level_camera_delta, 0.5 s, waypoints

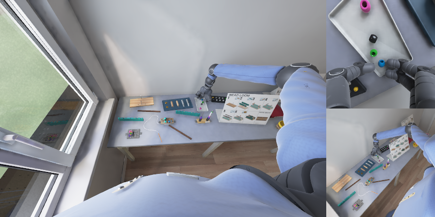R 405 833 759, 7 99 9, -79 0 61, 24, tips 0 -24 158, 15 23 160, -15 22 160. Camera 845, 0 79 61, 100 0 0

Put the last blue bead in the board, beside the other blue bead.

R499500501500500500487t500507500i500491500m500493500
